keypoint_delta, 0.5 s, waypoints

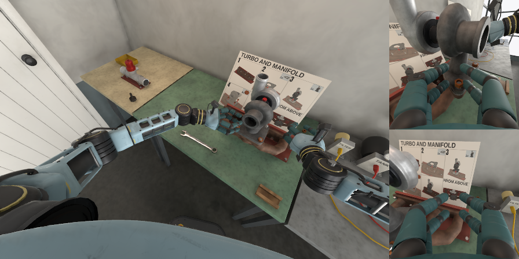R 381 433 308, 31 38 87, 94 0 -34, 18, tips 19 -18 131, 19 17 131, -19 17 131, -19 -17 131. L 172 458 370, 99 14 -5, -5 0 -100, 18, tips 19 18 131, 19 -17 131, -19 -17 131, -19 24 133. Base. Head 11 54. Camera 633, 0 81 59, 100 0 0

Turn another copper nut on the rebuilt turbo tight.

R499500501496500501505500498i500501500m500500500r500500499 L485500481499501500499501500i500500500m500501500r500485496 B500500500
